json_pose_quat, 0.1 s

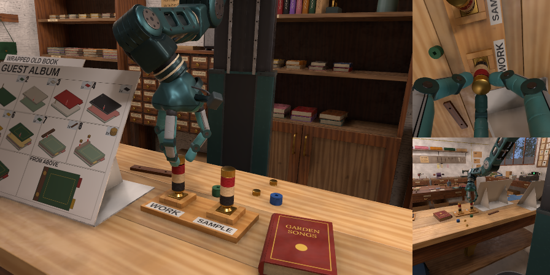R 525 -11 109, -1 0 -100, 54 -84 -1, 27, tips 0 -22 152, 18 10 152, -19 11 152. Base. Camera 1108 205 320, -93 -26 -27, -27 96 3
{"arm": {"position": [0.525, -0.011, 0.109], "rotation": [0.002, -0.959, -0.284, 0.003], "gripper": 0.027, "thumb": [0.000, -0.022, 0.152], "index": [0.018, 0.010, 0.152], "middle": [-0.019, 0.011, 0.152]}, "base": [0.000, 0.000, 0.000]}

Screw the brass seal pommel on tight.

{"arm": {"rotation": [0.002, -0.959, -0.283, 0.003], "gripper": 0.008, "thumb": [0.000, -0.021, 0.152], "middle": [-0.015, 0.008, 0.152]}}
